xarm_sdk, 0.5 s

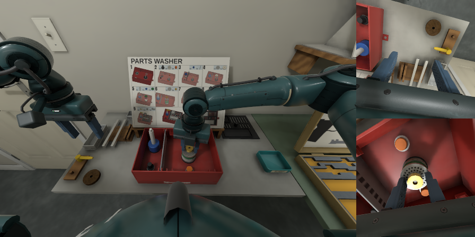R 372 -43 92, 0 0 -100, -22 -98 0, 36. L 348 273 204, 0 0 -100, 1 100 0, 67. Base. Head 0 42. Camera 113 0 477, 74 0 -67, 0 -100 0
right.set_servo_cartesian([372.1, -43.4, 91.7, 179.9, 0.0, -12.6])
right.set_gripper_position(279)
left.set_servo_cartesian([347.8, 272.6, 203.6, -180.0, 0.1, 179.3])
left.set_gripper_position(514)
base.move(0.0, 0.0, 0.0)
head.move(0.0, 42.1)

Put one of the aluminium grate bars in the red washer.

right.set_servo_cartesian([372.2, -43.2, 92.0, 180.0, 0.0, 47.1])
left.set_servo_cartesian([347.8, 272.6, 203.6, -179.9, 0.2, 179.3])
base.move(-0.2, 0.1, 0.0)
